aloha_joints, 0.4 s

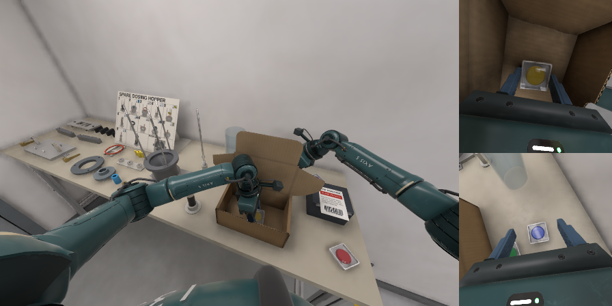R joints 69 27 -69 62 -86 61 -44, 633 -94 86, 23 58 -78, 93 -37 0, 84. L joints 53 19 -66 97 -116 90 -30, 418 -5 24, -4 -25 -97, -99 14 0, 56. Torso joints 330. Base. Head 13 37. Camera 114 19 512, 78 17 -60, 22 -98 0
[0.929, 0.331, -1.158, 1.693, -2.029, 1.565, -0.529, 0.51, 1.207, 0.472, -1.197, 1.077, -1.502, 1.072, -0.767, 0.77, 0.330, 0.000, 0.000, 0.000, 0.219, 0.649]

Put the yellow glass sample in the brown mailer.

[0.911, 0.332, -1.173, 1.675, -2.047, 1.536, -0.544, 0.61, 1.207, 0.470, -1.197, 1.073, -1.501, 1.073, -0.769, 0.77, 0.330, 0.000, 0.000, 0.000, 0.217, 0.649]
